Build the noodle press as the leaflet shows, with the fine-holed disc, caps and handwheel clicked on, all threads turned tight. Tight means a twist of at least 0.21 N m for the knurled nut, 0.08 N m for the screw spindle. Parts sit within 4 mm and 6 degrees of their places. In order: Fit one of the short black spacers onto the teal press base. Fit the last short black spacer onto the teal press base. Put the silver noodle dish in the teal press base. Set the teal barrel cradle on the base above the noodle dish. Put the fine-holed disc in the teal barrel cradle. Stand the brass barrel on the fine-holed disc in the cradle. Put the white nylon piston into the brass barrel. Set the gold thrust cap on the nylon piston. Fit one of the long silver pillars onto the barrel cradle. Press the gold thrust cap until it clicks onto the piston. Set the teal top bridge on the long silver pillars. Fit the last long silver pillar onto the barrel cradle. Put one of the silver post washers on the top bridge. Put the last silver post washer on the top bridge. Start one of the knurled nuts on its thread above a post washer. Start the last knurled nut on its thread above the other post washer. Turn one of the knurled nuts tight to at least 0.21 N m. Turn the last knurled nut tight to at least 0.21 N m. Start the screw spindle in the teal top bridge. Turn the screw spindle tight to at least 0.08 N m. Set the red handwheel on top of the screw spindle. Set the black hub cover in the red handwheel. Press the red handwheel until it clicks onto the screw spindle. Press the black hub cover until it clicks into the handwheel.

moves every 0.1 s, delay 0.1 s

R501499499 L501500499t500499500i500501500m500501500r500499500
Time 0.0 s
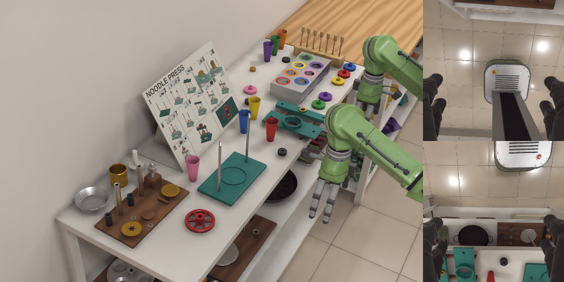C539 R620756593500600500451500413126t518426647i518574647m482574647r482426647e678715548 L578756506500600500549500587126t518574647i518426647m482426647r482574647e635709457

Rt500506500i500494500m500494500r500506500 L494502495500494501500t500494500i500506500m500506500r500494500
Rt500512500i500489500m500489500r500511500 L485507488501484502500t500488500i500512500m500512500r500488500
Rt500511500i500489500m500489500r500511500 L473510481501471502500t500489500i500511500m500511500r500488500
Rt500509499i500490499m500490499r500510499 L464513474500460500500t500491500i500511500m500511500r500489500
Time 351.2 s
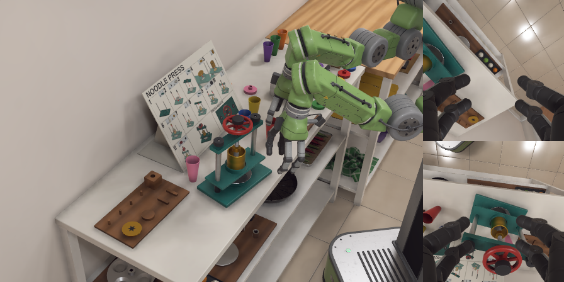C539 R550738572485599506461500408059t518462647i518538647m482538647r482462647e618703613 L548741528483598495529500404061t518538647i518462647m482462647r482538647e626715541

hold
hold
hold
hold
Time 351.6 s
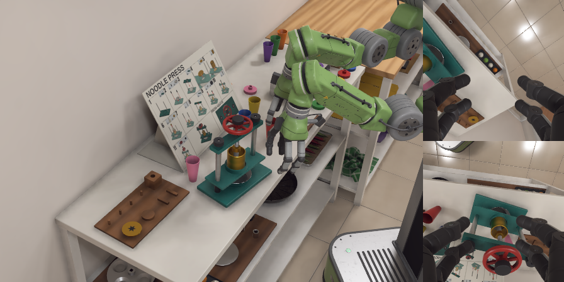C539 R551738572485599506461500408059t518462647i518538647m482538647r482462647e618703613 L548741528483598495529500404061t518538647i518462647m482462647r482538647e626715541

done
